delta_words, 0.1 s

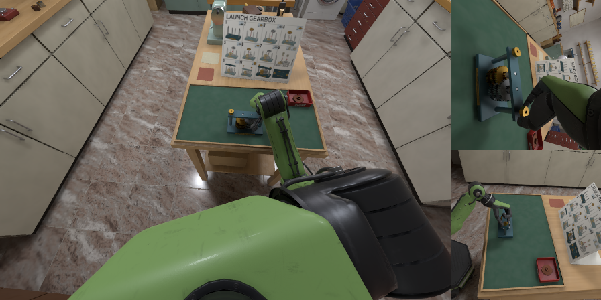R 166 511 439, 50 84 21, -52 9 85, 11, tips 15 28 125, 15 65 126, 6 43 74, -10 40 66. Base. Camera 639, 0 89 45, 100 0 0

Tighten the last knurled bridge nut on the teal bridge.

R right 2 away 1 cw 21 tipleft 14 close 11t501513496i502485495m500500497r500500497 B500500500
